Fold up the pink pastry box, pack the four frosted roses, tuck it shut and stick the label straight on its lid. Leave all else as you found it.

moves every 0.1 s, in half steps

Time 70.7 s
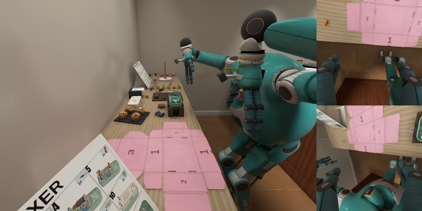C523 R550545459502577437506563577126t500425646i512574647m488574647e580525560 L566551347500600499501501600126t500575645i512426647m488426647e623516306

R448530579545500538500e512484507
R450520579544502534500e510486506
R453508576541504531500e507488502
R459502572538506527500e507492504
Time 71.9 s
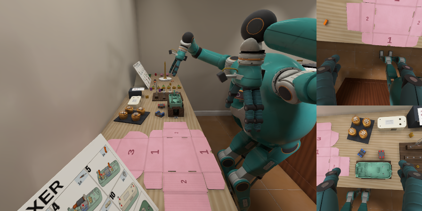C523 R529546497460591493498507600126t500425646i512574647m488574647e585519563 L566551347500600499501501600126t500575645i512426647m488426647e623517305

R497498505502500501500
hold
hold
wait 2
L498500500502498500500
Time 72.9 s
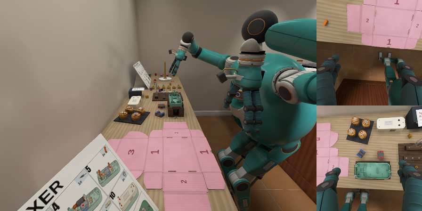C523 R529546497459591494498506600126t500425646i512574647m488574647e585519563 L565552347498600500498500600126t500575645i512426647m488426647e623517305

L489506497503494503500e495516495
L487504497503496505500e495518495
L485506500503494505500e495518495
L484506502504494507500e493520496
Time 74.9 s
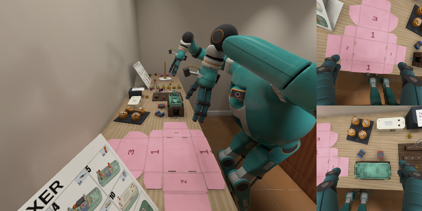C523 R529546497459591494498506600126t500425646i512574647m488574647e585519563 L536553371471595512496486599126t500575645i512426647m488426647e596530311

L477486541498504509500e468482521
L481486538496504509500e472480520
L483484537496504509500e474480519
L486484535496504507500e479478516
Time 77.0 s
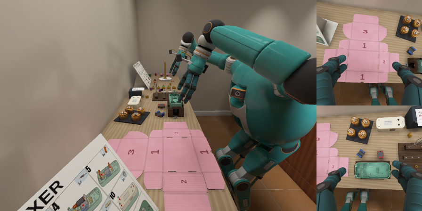C523 R529546497459591494499506600102t500439645i512558647m488558646e585518563 L528546387459591507504494600102t500561646i512442647m488442647e584519320

Rt500506500i500488500m500488500 Lt500494500i500511500m500511500
Rt500506500i500487497m500487497 Lt500494500i500511499m500511499
Rt500508500i500488494m500488494 Lt500493499i500511494m500511494 B498503500
Rt500508500i500487487m500487487 Lt500492499i500512489m500512489 B495508500
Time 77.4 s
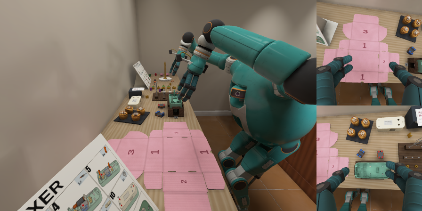C523 R529546497459591494499506600078t500447645i512542644m488542644e586518562 L528546387459591506503495600080t500553646i512456645m488456645e584519320

Rt500509499i500488487m500488487 Lt500491499i500513485m500513485 B491514499
Rt500509495i500490490m500490490 Lt500491495i500511489m500511489 B488518499
Rt500509492i500497496m500497496 Lt500491492i500503494m500503494 B486522499
Rt500510488i500497499m500497499 Lt500491489i500503498m500503498 B484525499
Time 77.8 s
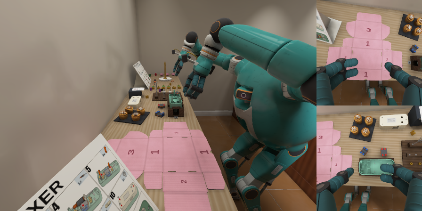C523 R534546490459591494499506600054t500458641i512530631m488530631e591518555 L533546379459591507504495600054t500542641i512470631m488470631e589519313

Rt500512488 Lt500488488 B481529499
R500500498t500509495i500498499m500498499 Lt500491495 B479532499
Rt500504503i500494498m500494498 Lt500495502i500506498m500506498 B478534499
Rt500495503i500500499m500500499 Lt500504503i500501500m500501500 B477536499
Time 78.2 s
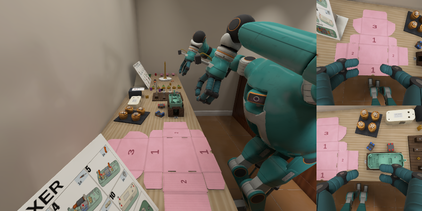C523 R543546476459591494499506600040t500470633i512527630m488527630e600518542 L541546366459591507504494600041t500530633i512472630m488472630e597519299

Rt500499497i500501501m500501501 Lt500501497 B477537499
Rt500501495 Lt500499495i500498501m500498501 B476537498
Rt500504496 Lt500497496 B476537498
Ri500497499m500497499 Lt500497499i500503499m500503499 B476536499
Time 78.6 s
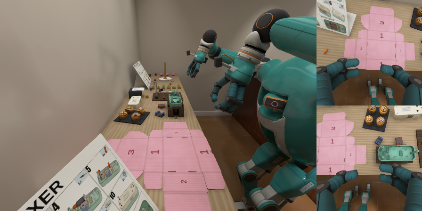C523 R553546460459591494500506600041t500469630i512528631m488528631e610518526 L551546350459591507505494600041t500531630i512473630m488473630e606519283

Ri500501500m500501500 Li500499500m500499500 B478535499
Ri500501500m500501500 Lt500499500 B479533499
B481531499
B482527499
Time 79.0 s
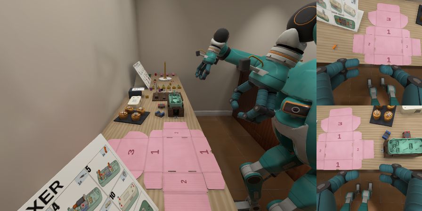C523 R563546446459591495500506600040t500471629i512528631m488528631e620518511 L560546335459591507505494600040t500529630i512472630m488472630e615519268

B484524499
B487520499
L499500502 B490515499
B493511499
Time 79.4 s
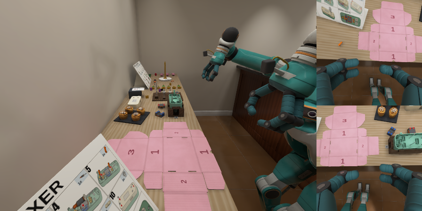C523 R568546438459591495500506600040t500471629i512528631m488528631e626518502 L565546327459591507505494600040t500529630i512472630m488472630e620519260

B496506500
hold
hold
hold
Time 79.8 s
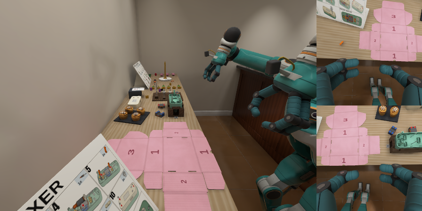C523 R569546436459591495501506600040t500471629i512528631m488528631e627518501 L566546325459591507505494600040t500529630i512472630m488472630e621519258

hold
hold
R466530494499500504500 L465532509501500504500
R429562489498500509500 L428562518502502508500
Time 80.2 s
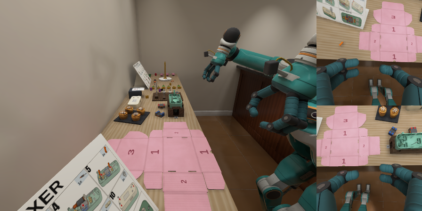C523 R567548435458591494501506600040t500471629i512528631m488528631e626520500 L564548326458590507505494600040t500529630i512472630m488472630e620520259

R412578487498498509500 L412580520502502508500
R414572487499498511500 L414576520501500510500
R418570488499500513500 L419574521501500512500
R418572488499500513500 L419572521503502512500
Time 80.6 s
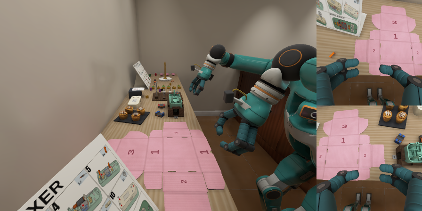C523 R548564432452587493499507600040t500471629i512528631m488528631e618529496 L546564331452587509507494600040t500529630i512472630m488472630e612530264

R416574486499498511500 L416574519503502512500
R414574487499498511500 L416576519501502512500
R414572487499500513500 L416576519501502512500
R416572486499500513500 L416574519503502512500
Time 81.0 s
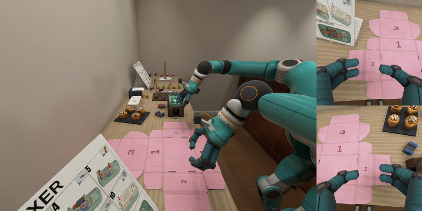C523 R530580430446584493498508600040t500471629i512528631m488528631e611540489 L527580335446583511509493599040t500529630i512472630m488472630e606540271

R417572488499500511500 L416574519503500512500
R415572489499500511500 L416576519503500512500
R414572487499500513500 L417576521502502510500
R420568487499498513500 L422570520501502510500
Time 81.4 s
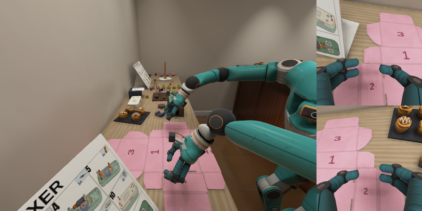C523 R511596427440579492497508600040t500471629i512528631m488528631e605550478 L509597340441579513511492599040t500529630i512472630m488472630e600550282

R452542492 L452542512500500508500
R483512498 L482514503
hold
L502500500
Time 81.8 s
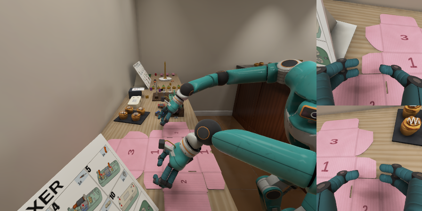C523 R505601426437577491496508600040t500471629i512528631m488528631e603553474 L503602341438577513511492599040t500529630i512472630m488472630e598553287

R498506499 L500506500
R492530500 L493530498
R485552500 L490554494
R488554501 L492558494
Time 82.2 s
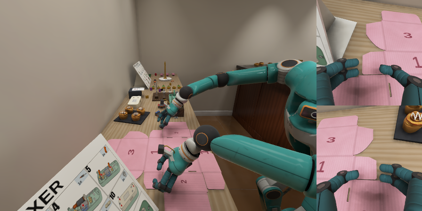C523 R503607426437577491496508600040t500471629i512528631m488528631e603556472 L502608341438577513511492599040t500529630i512472630m488472630e598556288

R492542500 L495544495500502500500
R496530501 L498532499
R500524500 L500522500
R500514502 L500514500
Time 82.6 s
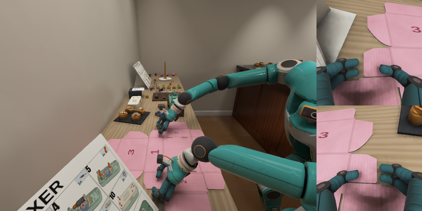C523 R502614426437577491496508600040t500471629i512528631m488528631e603559469 L501615340438577514512492599040t500529630i512472630m488472630e599560290

hold
Lm500500501
hold
R502502500 L502502501
R514502498498498492500 L515502500500500494500
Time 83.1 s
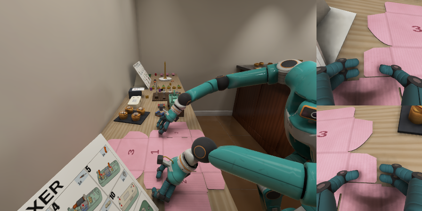C523 R503615426438578491496508600040t500471629i512528631m488528630e603559469 L502616340438577514512492599040t500529630i512472630m488472630e599560290

R531504498498498484500 L531504498500500485500
R548504500496500478500 L549504498502500477500m500499501
R562504499497500472500 L561504497503502470500
R567504497498498468500m500501501 L567504497502502467500m500498502
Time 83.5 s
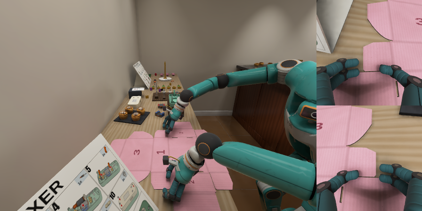C523 R514616426452587489497510599040t500471629i512528631m488527630e604557473 L513617340453587515511489599040t500529630i512472630m488473630e600558286

R567504497497498466500 L567504497499500465500
R565504498495500466500 L567506497499500465500
R564504498495500466500 L565506498501502465500
R553504499498500469500m500502502 L555506498500502469500
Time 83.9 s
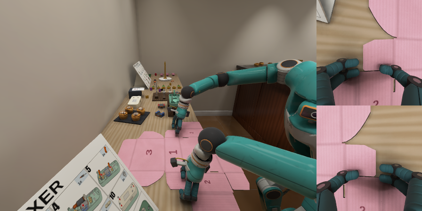C523 R528616425474596487499513599040t500471629i512528631m488527630e604555475 L527617339475596515508487599040t500529630i512472630m488473631e600556284

R541504498498500476500 L543504499500500477500
R522502498 L525504500500500485500
R508502500 L510502499m500497501
R502502501500500498500
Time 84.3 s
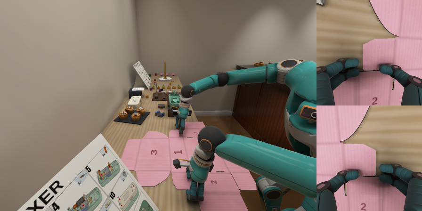C523 R532616425482597487500514599040t500471629i512528631m488528631e604555475 L531618339483598515507486599040t500529630i512472630m488472631e600555284

L502502500
R500502500500500500500
R498500500 L500498498t500504500i500496500m500493501
R496484501 L500482500t500505501i500495502m500491503
R493468504500500500500m500503501 L500466506498500500500m500491503
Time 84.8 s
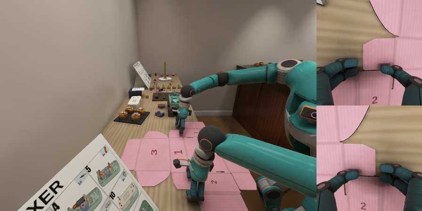C523 R532616425483598487500513599040t500471629i512528631m488528631e604554475 L531616339484598515507486599046t500532630i512469631m488467632e600555284

R488466503500500498500m500501500 L512466532494500500500m500497501
R490482502499500496500m500499499 L529480559489498497500m500502499
R489494499499500496500 L541488578486498495500
R489496499500500494500 L547492585484498494500
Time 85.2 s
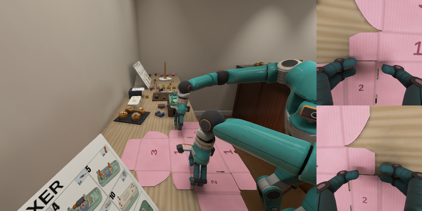C523 R530611426485598486501514599041t500471629i512528631m488529631e603552473 L537611350485599508506493600050t500534631i512467632m488466632e597552290

R489498497500498494500 L549494589484498494500
R489502499500500494500 L547498585484498494500m500501500
R493516498 L532516560
R496530499 L516536531495500497500
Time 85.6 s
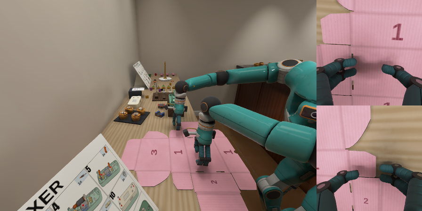C523 R528611425489598486501514599040t500471629i512528631m488528631e600552469 L546611366488599497505503600050t500534631i512467632m488467632e592551304

R498536499 L507542511
R498528500 L500530502
R500516500 L500516500
R502506500
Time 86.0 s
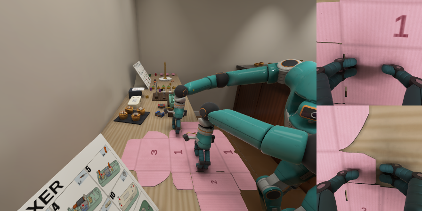C523 R528617425489599487501513599040t500471629i512528631m488528630e601554468 L547618368489599496505504600050t500534630i512467632m488467632e593554306

hold
hold
R500504492 L498508499t500501501
R500502485 L496514499
R501500481m500501502 L496518499
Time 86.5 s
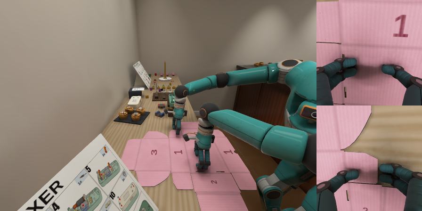C523 R528617424489599487501513599040t500471629i512528631m488528630e600554467 L547618368489599497505504600049t500533630i512467632m488467631e593555306

R499498482 L494522500
R497490486 L494522500498498500500t500502502
R497482488 Lt500502503
R497474488i500498499 Lt500503504
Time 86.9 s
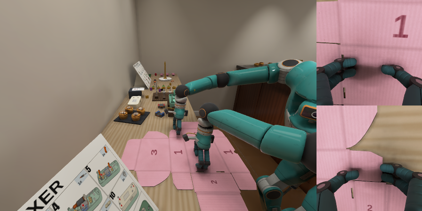C523 R529615421489599487501513599043t500471629i512529631m488532633e600553466 L546618368489599496505505600049t500532629i512467632m488466630e593555307

R497468486m500495499 Lm500502503
R497462480m500493498 Lt500504505
R497460472m500492497 Lt500505505
R495458458498498499500m500490496 Lm500503503
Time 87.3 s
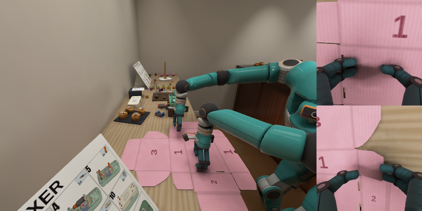C523 R528607419489599487501513599043t500471629i512528630m488535633e599550465 L546618368489599496505504600048t500532630i512467632m488466631e592555307

R495464441m500489496 Lt500506505m500503503
R494482427m500487496
R495508417494500500500m500487498 Lt500507505
R496536419490500501500m500489501
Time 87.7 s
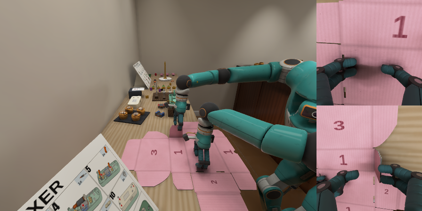C523 R528600406489598486500514599037t500471629i512523627m488525625e596546456 L546618368489599496505504600048t500532630i512467632m488467632e593554307

R497554431489500499500i500505504m500494504 Lt500507504
R495556450492500500500i500505503m500500505 Lt500507504
R494540460492500502500i500502501m500502503
R495540474m500503503 Lt500508505
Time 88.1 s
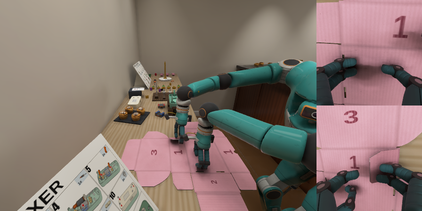C523 R528611393489597480500520598037t500471629i512528631m488521630e595552448 L546618368489599496505504600049t500533630i512467632m488467632e592555307

R497528488m500504502
R500490516501500498500m500504501
R507454544505502495500m500505500
R519440557503510495500m500505500 Lt500508505m500500502
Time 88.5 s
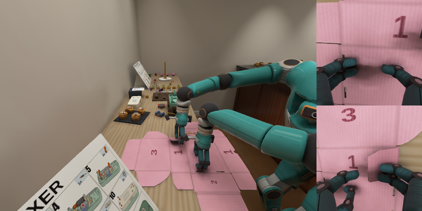C523 R529609396491598481501519598039t500471629i512528631m488525631e595551450 L546618368489599496505504600049t500533631i512467632m488468632e593555307

R531448558500518494500
R550460557498532490500m500501499 Lt500509505
R565470553496546491500
R581482543494552493500
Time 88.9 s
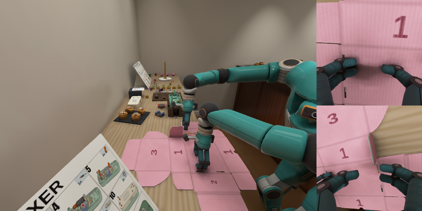C523 R540599408491598482524520595040t500471629i512528631m488528631e600548469 L546618368489599497505504600049t500533631i512467632m488468632e593555307

R591494526494552493500 Lt500509504
R601508501493548496500
R606518479494542500500 Lm500499502
R611524467496538501500
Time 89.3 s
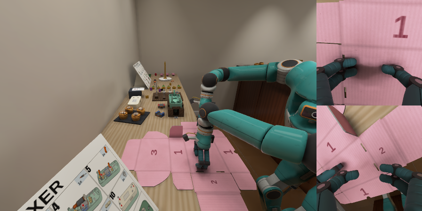C523 R562599410485597482556524579040t500471629i512528631m488528630e609550484 L546618368489599496505504600049t500533630i512467632m488468632e593555307

R612526463496538501500 Lt500509504
R610528462494538501500e507522502
R602532464492534502500e502528493
R580542467491526506500 Lm500498502
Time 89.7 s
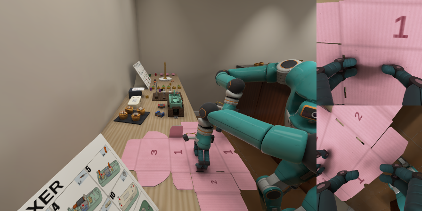C523 R585605402477596483574528561040t500471629i512528631m488528630e611555485 L546618368489599496504504600049t500534630i512467632m488468632e593555307

R554554470490518511500
R530564472486510516500
R514566476484504519500
R505544486 Lt500509504m500497503
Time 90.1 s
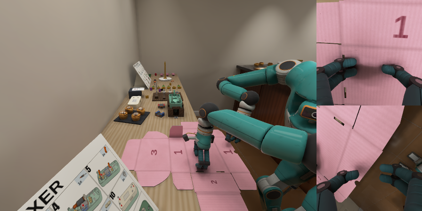C523 R594618396465591477575542551040t500471629i512528631m488528630e615568484 L546618368489599496504504600049t500534630i512467632m488468632e593555307

R499516496497500503500
R496502499
hold
hold
hold
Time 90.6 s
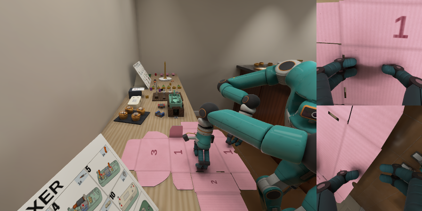C523 R594619395464590475575544550040t500471629i512528631m488528630e616570484 L546618368489599496504504600049t500534630i512467632m488468632e593555307

R494502501
R492504502 Lm500496503
hold
hold
hold
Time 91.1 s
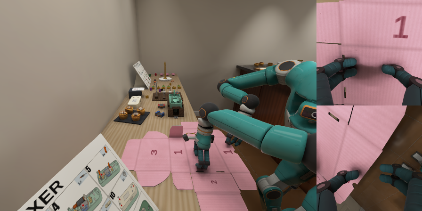C523 R594620395464590475575544550040t500471629i512528631m488528630e616570484 L546618368489599496504504600049t500534630i512467632m488468632e593555307

R474498496499500502500
R454494491497500505500
R456484491e486482495 Lt500509503m500495503
R467474494499500502500
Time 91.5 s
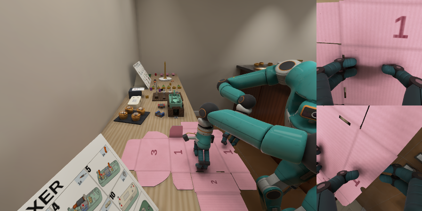C523 R587618393462589474574546549041t500471629i512529631m488528630e614568483 L546618368489599496504504600050t500534630i512467632m488467632e593555307

R475462500i500499499
R480454501i500498499
R473450501m500499500
R461450500500502500500i500495498 Lt500507504
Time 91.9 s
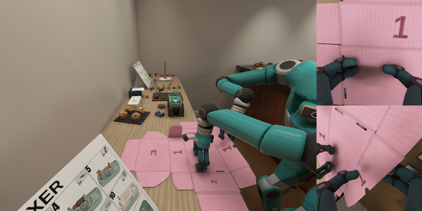C523 R582609394461588474573547549043t500471629i512533632m488529631e612562483 L546618368489599496504504600051t500535630i512467632m488467631e592555307

R447458501501510498500i500493497
R436468502503518495500i500491497 Lt500506504m500495504
R431482503505522495500i500490497 L501524498
R431496503504524493500i500490497e478486471
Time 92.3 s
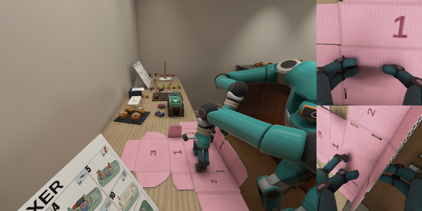C523 R571602394461590480580544541042t500471629i512532631m488528631e607558479 L546618368489599496504504600051t500535630i512467632m488467632e592554307

R439508503502522493500i500490498e481492474 Lt500505504
R447514503503520495500i500490498
R458518505503516497500i500490498 Lm500494504
R472514503501510498500
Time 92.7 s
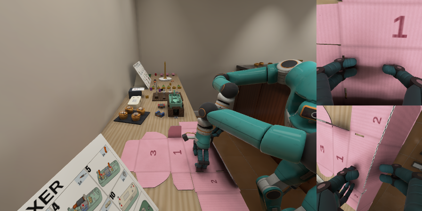C523 R561604395462592487587540530039t500471629i512526630m488528631e604557474 L546618368489599496504504600051t500535630i512467632m488467632e592555307

R513508511501494498500 Lt500504504
R551500522501478498500i500496499
R564506541501472498500i500500501
R558518555501472498500i500502502 Lm500494503
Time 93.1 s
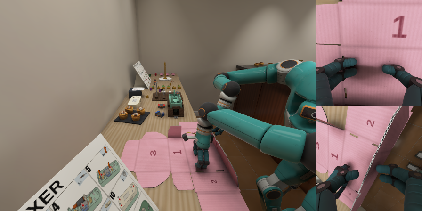C523 R569604400465592484584538539037t500471629i512521628m488528631e608557481 L546618368489599497504504600051t500535631i512467632m488467632e592555307

R541524564500472498500i500503502 Lt500504503
R527524565500472498500i500504501
R512518557501474498500i500504501
R497508544501478498500i500504501
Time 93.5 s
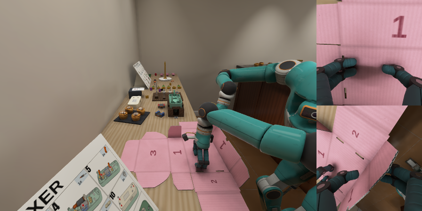C523 R575608413470593478574537556039t500471629i512525630m488528631e620554496 L546618368489599496504504600050t500534630i512467632m488466632e592555307

R477496524501480498500 Lm500495503
R461488508501480498500
R451484494503474497500
R448484484503468497500i500500499e471486474
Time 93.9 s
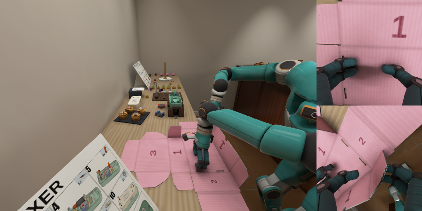C523 R569606415476594474564535568041t500471629i512529631m488528631e619551496 L546618368489599496504504600050t500534630i512467632m488466632e592555307

R454484475502466500500i500499499
R464486464500464500500 Lt500504504
R480494454500462500500i500498499
R491496449500462500500i500499500
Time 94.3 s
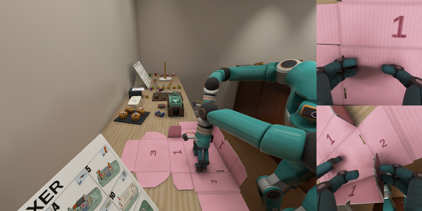C523 R562603408484594469544535583041t500471629i512528630m488530631e612551488 L546618368489599496504504600050t500534631i512467632m488466632e592554307

R505502447500464500500m500497499 Lm500496503
R516506448500464500500
R524510455500466500500m500497499 Lt500504503
R525512461500468500500
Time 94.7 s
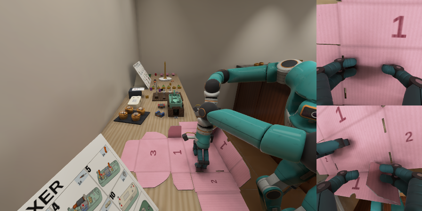C523 R565604397493594466520534592040t500471629i512528631m488529630e607552481 L546618368489599497504504600050t500534631i512467632m488466632e592554307

R526516471500474500500m500498500
R525516477500480500500m500498500
R525516483500484500500
R520510489500490500500
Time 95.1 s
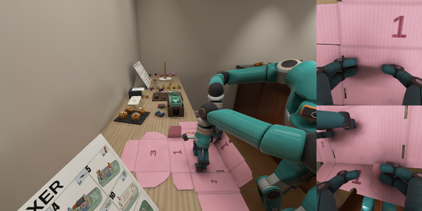C523 R571607392498594466504534594040t500471629i512528631m488527630e606555478 L546618368489599497504504600050t500534631i512467632m488466632e592554307

R503488505502504500500 Lm500497503
R489464521506516499500
R487448530508518498500m500501501
R494444534508514498500
